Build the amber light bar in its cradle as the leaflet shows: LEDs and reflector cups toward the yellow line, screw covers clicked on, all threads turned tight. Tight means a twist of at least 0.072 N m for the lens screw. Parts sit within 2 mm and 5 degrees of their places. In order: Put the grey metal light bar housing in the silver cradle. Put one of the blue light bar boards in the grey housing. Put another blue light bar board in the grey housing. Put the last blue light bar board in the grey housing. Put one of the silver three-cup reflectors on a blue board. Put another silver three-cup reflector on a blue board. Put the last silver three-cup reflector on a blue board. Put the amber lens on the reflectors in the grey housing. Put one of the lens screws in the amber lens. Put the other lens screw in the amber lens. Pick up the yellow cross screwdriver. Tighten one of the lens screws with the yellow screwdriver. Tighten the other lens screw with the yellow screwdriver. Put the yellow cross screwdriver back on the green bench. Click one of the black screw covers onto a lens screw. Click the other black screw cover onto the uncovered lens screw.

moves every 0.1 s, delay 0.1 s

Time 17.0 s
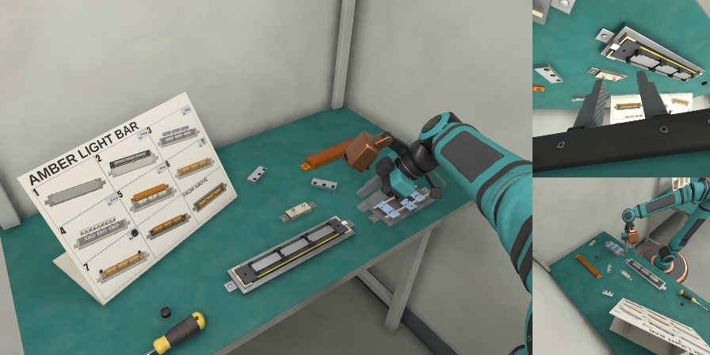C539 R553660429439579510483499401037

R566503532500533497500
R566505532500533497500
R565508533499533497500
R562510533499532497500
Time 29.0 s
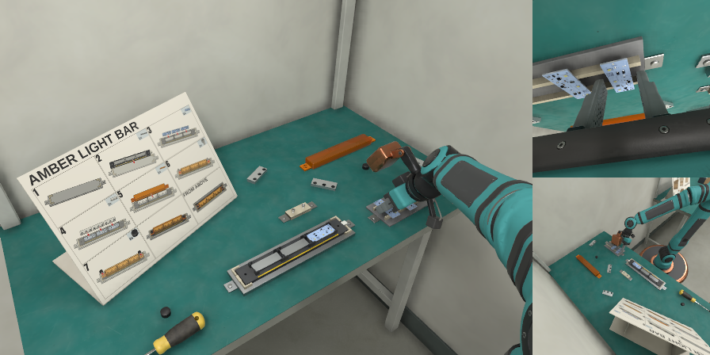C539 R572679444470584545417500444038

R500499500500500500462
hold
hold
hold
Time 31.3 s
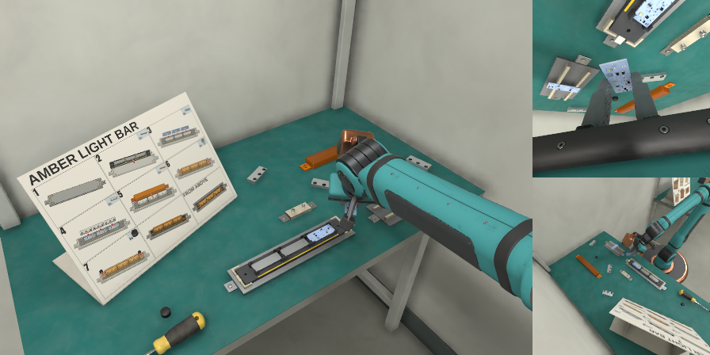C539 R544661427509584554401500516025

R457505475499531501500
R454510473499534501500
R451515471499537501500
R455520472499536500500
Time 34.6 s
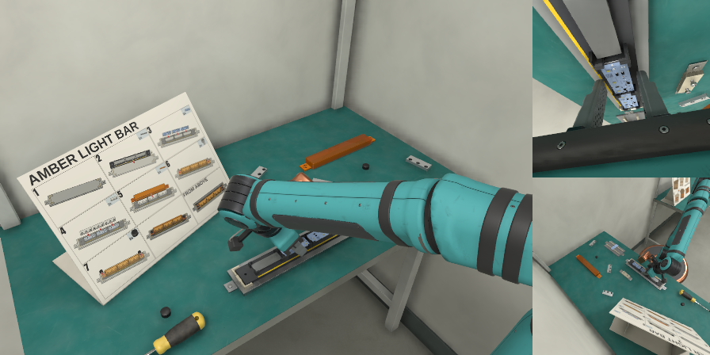C539 R515677409545584530445500583038

R507476502500495500500
R516467506500490500500
R531464513500481500500
R545468519500474500500
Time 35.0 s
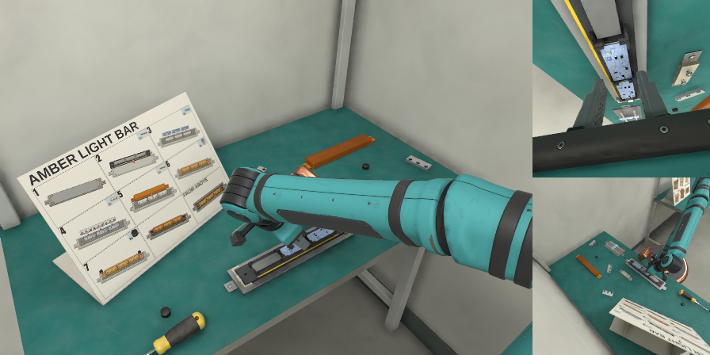C539 R516671410544584532441501581038

R555477523501469500500
R557484524501468500500
R554490523502469500500
R551493521502471500500
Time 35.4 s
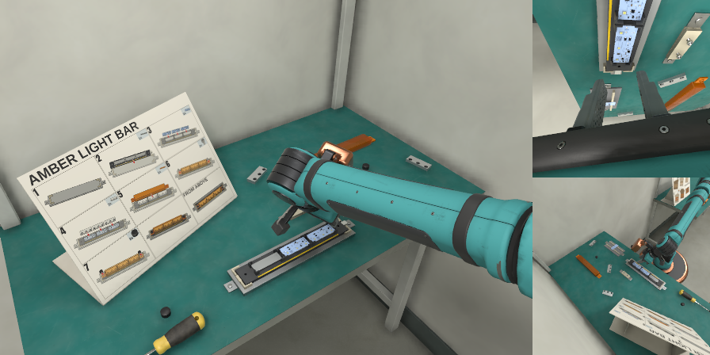C539 R530663417533584542421501561038

R548495519502473500500
R545497518501475500500
R543498518501476499500
R542499518501477499500
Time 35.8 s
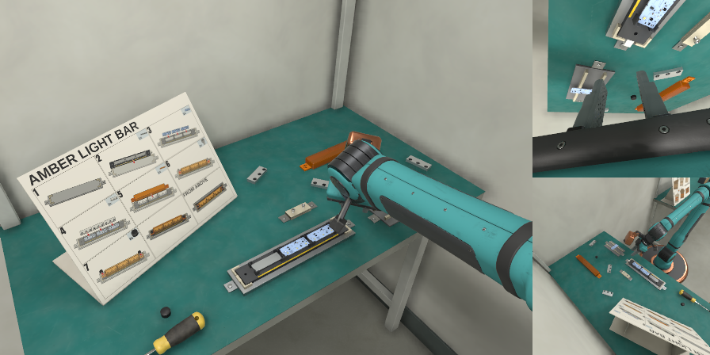C539 R547661424516584551405500530038

R541500517502478500500
R540501517502479500500
R539502517502479500500
R539503517501479499500
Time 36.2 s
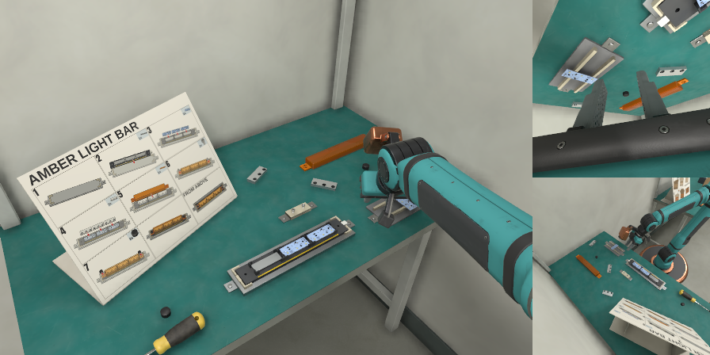C539 R563661431500584554400500500038

R539504517500478500500
R540506519500477500500
R541509521501475500500
R537512522501475499500
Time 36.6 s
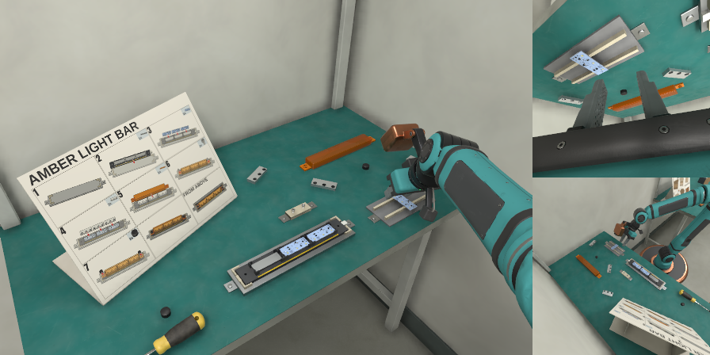C539 R576662438485584553403499474038

R531515520501477499500
R519514516500483499500
R509512511500489500500
R501507505
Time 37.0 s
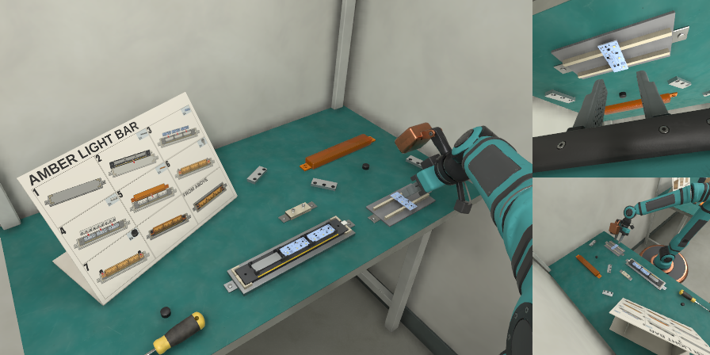C539 R587667445472583548414500449038

hold
hold
hold
hold
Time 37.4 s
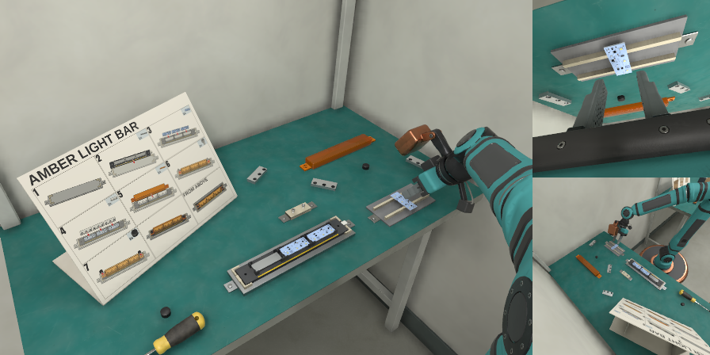C539 R587669447470583546416500445038

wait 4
R498500501
R496503505500499500500
R494510509
R493517511
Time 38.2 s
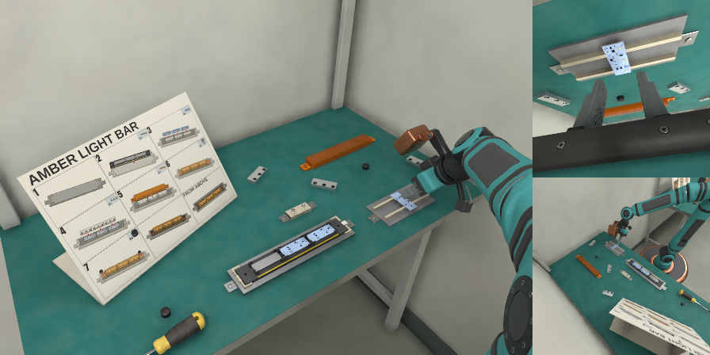C539 R586670448470583546417500445038

R494521509
R496520505
R499515501
R500510499
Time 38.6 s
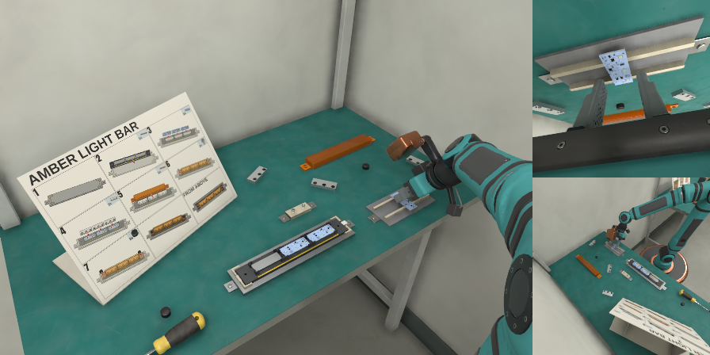C539 R584677451469584546417500444038

hold
hold
hold
R500499499500500500462
